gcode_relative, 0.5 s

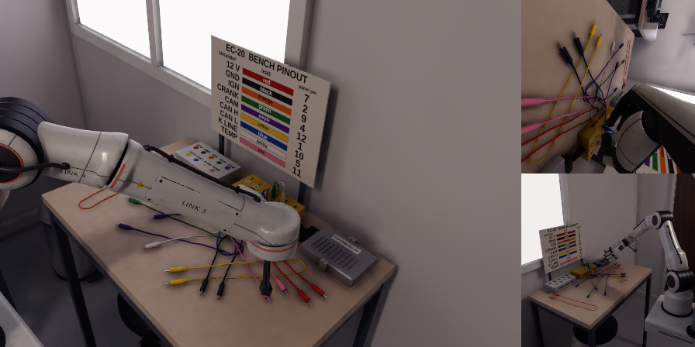R 671 -242 103, 83 9 -56, -22 96 -16, 5, tips 24 48 155, 25 86 157, 9 62 105, -14 57 94, -30 55 85. Base. Camera 54 -709 778, 64 52 -57, 66 -75 6

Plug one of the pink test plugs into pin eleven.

G91 G1 X-18.5 Y-28.6 Z-16.0 A-13.4 B18.1 C19.8 S4.7
